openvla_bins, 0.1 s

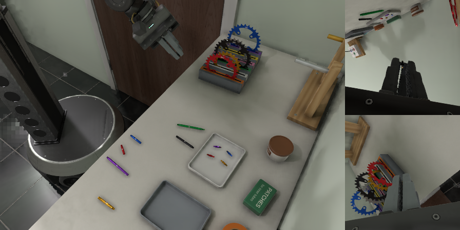R 13 -172 715, 65 60 46, -74 62 26, 4. L 8 -188 741, 50 75 -43, 74 -63 -25, 13. Camera 594, -3 -63 -78

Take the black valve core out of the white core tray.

128 128 128 128 128 128 0 129 129 128 127 129 127 30
